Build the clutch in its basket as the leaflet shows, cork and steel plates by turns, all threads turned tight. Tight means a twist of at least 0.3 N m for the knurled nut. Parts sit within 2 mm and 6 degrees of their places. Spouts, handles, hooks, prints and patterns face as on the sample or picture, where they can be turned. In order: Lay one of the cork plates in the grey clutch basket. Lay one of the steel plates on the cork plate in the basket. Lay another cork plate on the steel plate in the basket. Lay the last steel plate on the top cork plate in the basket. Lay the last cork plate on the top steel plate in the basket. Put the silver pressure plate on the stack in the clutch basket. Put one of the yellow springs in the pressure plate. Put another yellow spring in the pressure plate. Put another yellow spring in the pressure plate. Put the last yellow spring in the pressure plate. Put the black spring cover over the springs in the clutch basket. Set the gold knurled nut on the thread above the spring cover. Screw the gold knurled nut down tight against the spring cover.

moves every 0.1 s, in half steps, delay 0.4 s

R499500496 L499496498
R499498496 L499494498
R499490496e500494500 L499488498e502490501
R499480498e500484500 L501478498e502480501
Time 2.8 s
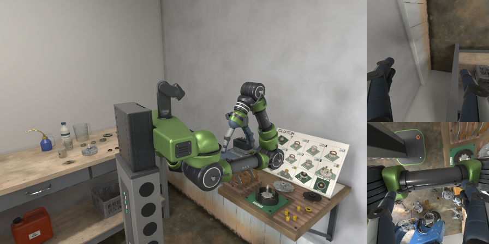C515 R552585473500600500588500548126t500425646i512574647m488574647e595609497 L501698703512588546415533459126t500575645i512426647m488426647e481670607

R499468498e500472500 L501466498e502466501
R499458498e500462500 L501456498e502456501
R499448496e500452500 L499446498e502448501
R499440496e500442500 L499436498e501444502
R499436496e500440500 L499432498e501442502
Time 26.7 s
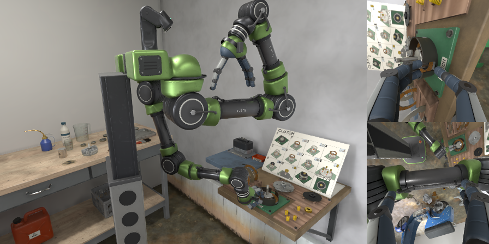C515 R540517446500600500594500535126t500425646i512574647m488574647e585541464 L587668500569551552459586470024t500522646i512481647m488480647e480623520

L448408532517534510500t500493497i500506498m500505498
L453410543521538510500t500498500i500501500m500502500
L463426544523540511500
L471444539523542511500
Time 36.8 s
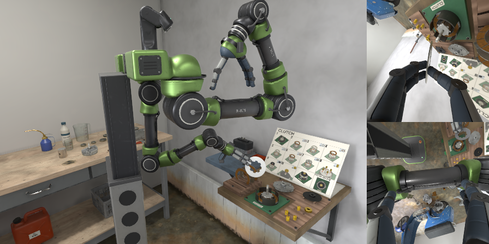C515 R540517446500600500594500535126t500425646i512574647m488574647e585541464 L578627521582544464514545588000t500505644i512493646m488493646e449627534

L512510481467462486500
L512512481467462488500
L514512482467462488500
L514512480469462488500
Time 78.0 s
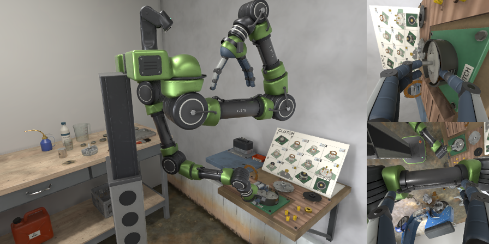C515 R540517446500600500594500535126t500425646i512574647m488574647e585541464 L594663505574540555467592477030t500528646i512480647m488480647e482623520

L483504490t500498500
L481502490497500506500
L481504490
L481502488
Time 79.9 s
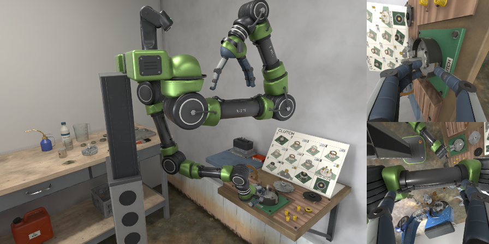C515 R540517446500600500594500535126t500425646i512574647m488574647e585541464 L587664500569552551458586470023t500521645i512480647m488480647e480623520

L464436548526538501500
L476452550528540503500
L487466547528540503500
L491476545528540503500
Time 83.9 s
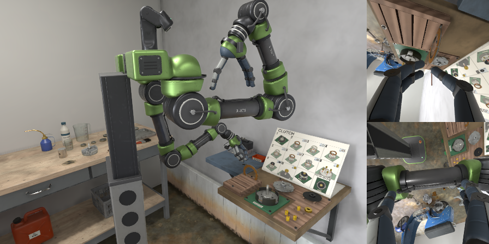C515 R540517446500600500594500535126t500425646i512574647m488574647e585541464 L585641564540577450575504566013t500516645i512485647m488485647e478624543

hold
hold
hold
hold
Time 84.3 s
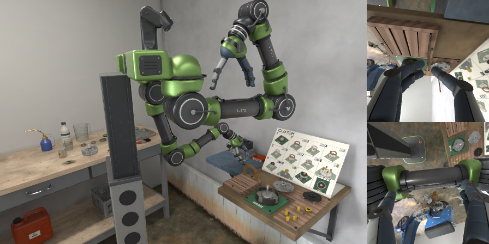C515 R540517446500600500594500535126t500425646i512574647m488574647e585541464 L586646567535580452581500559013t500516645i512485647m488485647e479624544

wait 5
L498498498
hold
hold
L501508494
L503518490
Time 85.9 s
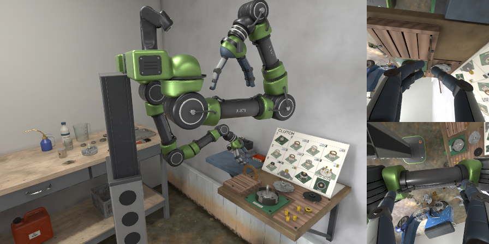C515 R540517446500600500594500535126t500425646i512574647m488574647e585541464 L587648565534581452581501559013t500516645i512485647m488485647e479624543

hold
Lt500496500i500504500m500504500
Lt500495500i500505500m500505500
L498498500t500495500i500505500m500505500
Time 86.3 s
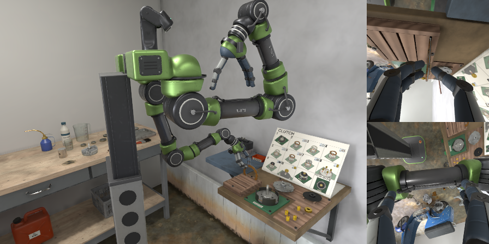C515 R540517446500600500594500535126t500425646i512574647m488574647e585541464 L588653563535580452581500559013t500516645i512485647m488485647e478624542

Lt500495500i500505500m500505500
Lt500495500i500505500m500505500
Lt500499500i500505500m500505500
Lt500493497i500505498m500505498
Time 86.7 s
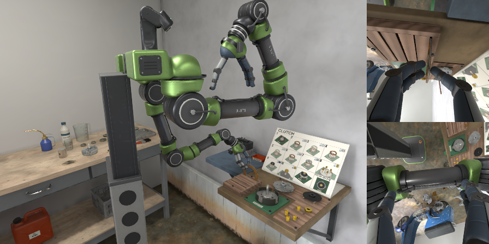C515 R540517446500600500594500535126t500425646i512574647m488574647e585541464 L588654563535580452581500559006t500512645i512489647m488489647e478624542

Lt500481489i500514492m500514492
Lt500470480i500522487m500522487
Lt500469479i500524486m500524486
Li500525486
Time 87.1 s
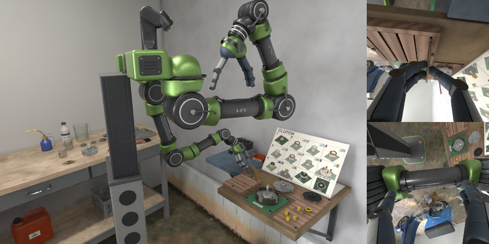C515 R540517446500600500594500535126t500425646i512574647m488574647e585541464 L588654563535580452581500559001t500510646i512492648m488492647e478624542

hold
hold
L498480500
L498462500
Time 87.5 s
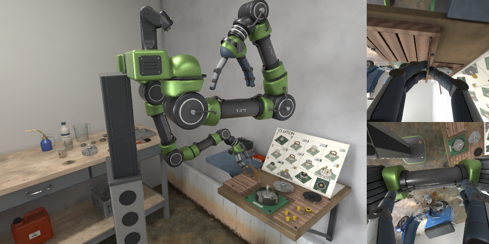C515 R540517446500600500594500535126t500425646i512574647m488574647e585541464 L588654563535580452581500559000t500507644i512493646m488493646e478624542

L500434496
L505414493
L512390483
L517376472
L518380464494494499500
L515396457488486497500t500472482m500525486
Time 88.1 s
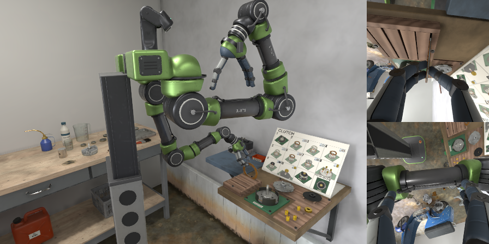C515 R540517446500600500594500535126t500425646i512574647m488574647e585541464 L588647563535580452581500559000t500507644i512493646m488493646e480624543

L509430459478476495500
L503464458473468493500
L498490462467464492500
L496504463467462490500
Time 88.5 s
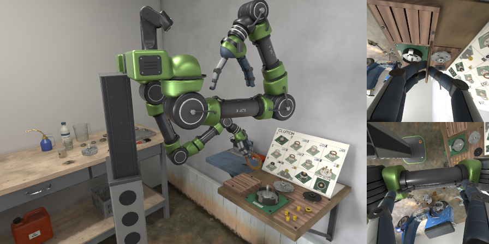C515 R540517446500600500594500535126t500425646i512574647m488574647e585541464 L591631560535580452580500559000t500507644i512493646m488493646e485622545

L496510465467462490500
L494512465467462490500
L494514465467462492500
L494514465467462492500
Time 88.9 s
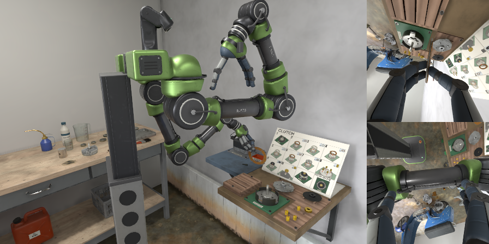C515 R540517446500600500594500535126t500425646i512574647m488574647e585541464 L593622552548570448568508573000t500507644i512493646m488493646e482624541

L494512465467462490500
L496512465467462490500
L496512463467464490500
L496512463467464490500
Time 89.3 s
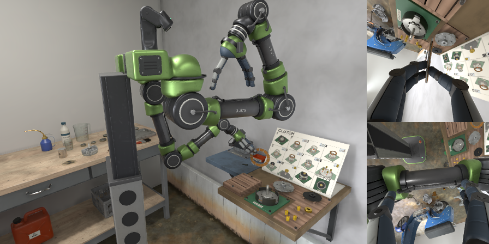C515 R540517446500600500594500535126t500425646i512574647m488574647e585541464 L593624547563558448551520583000t500507644i512493646m488493646e473626537

L494512463467462490500
L494512463467462490500
L494512463467462492500
L496512463467462492500
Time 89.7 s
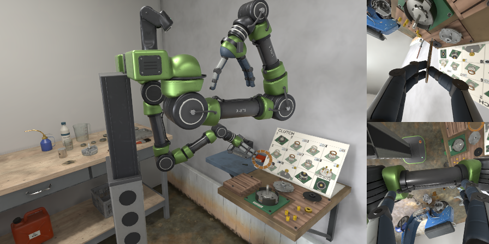C515 R540517446500600500594500535126t500425646i512574647m488574647e585541464 L593626542575546452536532587000t500507644i512493646m488493646e466627535

L496512463467462492500
L496512463467462490500
L496512463467462490500
L496512463467462490500
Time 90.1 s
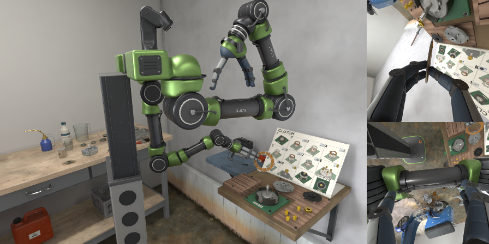C515 R540517446500600500594500535126t500425646i512574647m488574647e585541464 L592628536586534462520547586000t500507644i512493646m488493646e459627533

L496512461465462490500
L496512461467462490500
L498510462467462490500
L498510464467462492500
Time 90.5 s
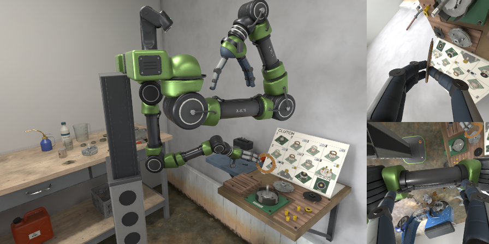C515 R540517446500600500594500535126t500425646i512574647m488574647e585541464 L592630530594524476504562578000t500507644i512493646m488493646e455627533

L498510464467464492500
L496512463467464492500
L498510462467462490500
L498510462467462490500i500526485m500526485
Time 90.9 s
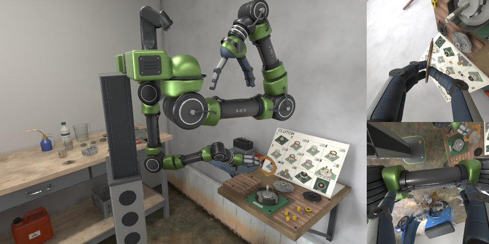C515 R540517446500600500594500535126t500425646i512574647m488574647e585541464 L592632524599516494492576565000t500507644i512493646m488493646e455627533

L498510462467462490500
L498510464467462492500
L498510464467462492500
L498510464467462492500
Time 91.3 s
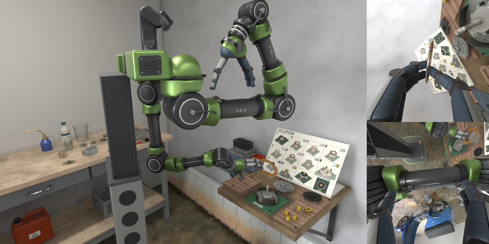C515 R540517446500600500594500535126t500425646i512574647m488574647e585541464 L592634519599511513484587547000t500507644i512493646m488493646e460627532

L498510462467462490500
L498510462467464490500
L498516464467464492500
L500522468469466492500
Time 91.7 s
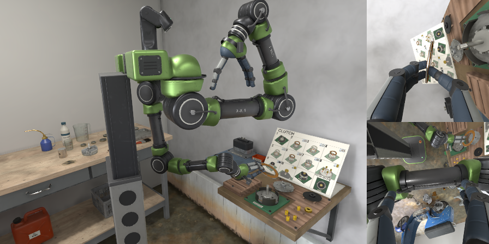C515 R540517446500600500594500535126t500425646i512574647m488574647e585541464 L592636512593511534481595522000t500507644i512493646m488493646e468626527

L499532476477474493500
L500536486486484496500
L497530494t500473483
hold
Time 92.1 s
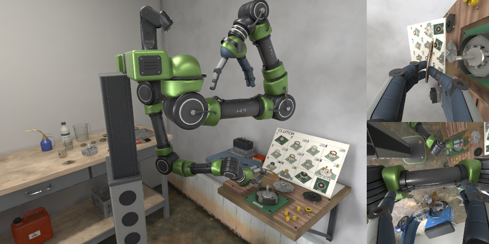C515 R540517446500600500594500535126t500425646i512574647m488574647e585541464 L592638506585514551483599500000t500507644i512493646m488493646e475625522

L496504502498500500500
hold
L498498502
hold
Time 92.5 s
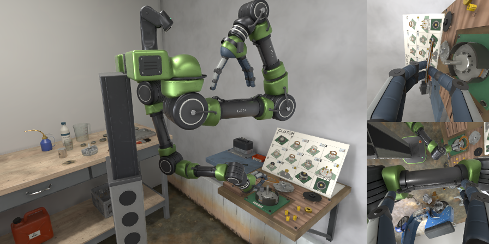C515 R540517446500600500594500535126t500425646i512574647m488574647e585541464 L592644504580517558486599491000t500507644i512493646m488493646e478624520

hold
hold
hold
hold
hold
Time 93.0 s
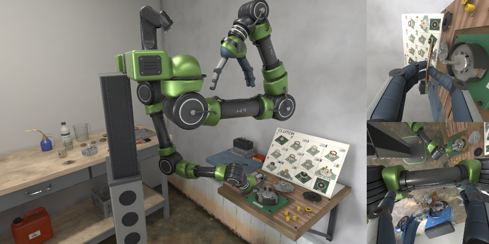C515 R540517446500600500594500535126t500425646i512574647m488574647e585541464 L592644504580518557486598490000t500507644i512493646m488493646e477624520

L498498502
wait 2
L498510502
L498526502500498498500
L498548504
L498560502500498498500
L498560502500498500500
L498552502
L498538502
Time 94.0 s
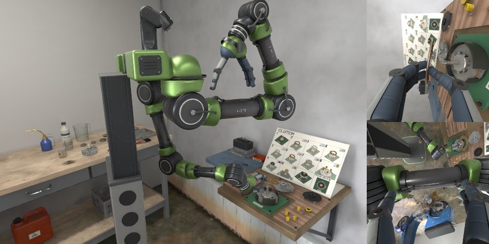C515 R540517446500600500594500535126t500425646i512574647m488574647e585541464 L592646504580517558486598490000t500507644i512493646m488493646e477624520

L498532502
L498526502
L498524502
L496522500
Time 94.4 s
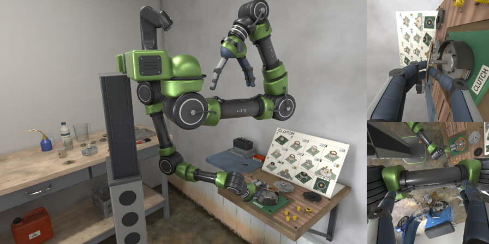C515 R540517446500600500594500535126t500425646i512574647m488574647e585541464 L592656504579517559486599490000t500507644i512493646m488493646e478624520

L498520500
L496514500
Lt500479489i500520489m500521489
L498500502496498504500t500493497i500507497m500507497
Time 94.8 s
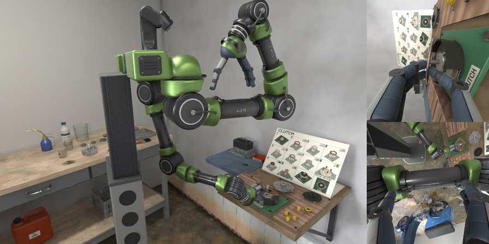C515 R540517446500600500594500535126t500425646i512574647m488574647e585541464 L592661505579517559486599490000t500507644i512493646m488493646e478624520

L498496502493498509500t500501500i500499500m500499500
L500494502490500513500t500502500i500498500m500498500
L500494502488500515500t500503500i500497500m500497500
L500494502488500517500t500503500i500496500m500496500
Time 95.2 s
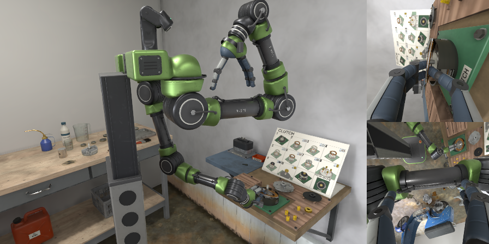C515 R540517446500600500594500535126t500425646i512574647m488574647e585541464 L592663504579517559486599490000t500507644i512493646m488493646e478624520

L500492502488500517500t500511500i500490500m500490500
L500494502488500517500
L500496502488500517500
L502498502488500517500t500503500
